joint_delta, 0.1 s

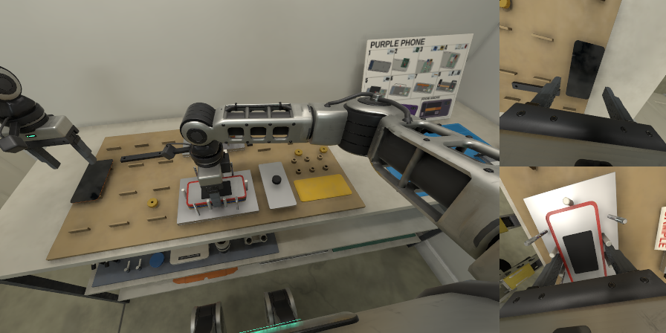R joints 74 9 -89 89 74 -88 -11, 406 29 54, 0 0 -100, 100 0 0, 80. L joints 78 55 -79 72 83 -89 17, 516 388 108, 0 0 -100, -1 100 0, 79. Torso joints 366. Base. Head -10 50. Camera 116 -13 475, 63 -11 -77, -17 -99 0

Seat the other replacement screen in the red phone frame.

R514501512509513483504500 L483492499485495519493500 B500500500
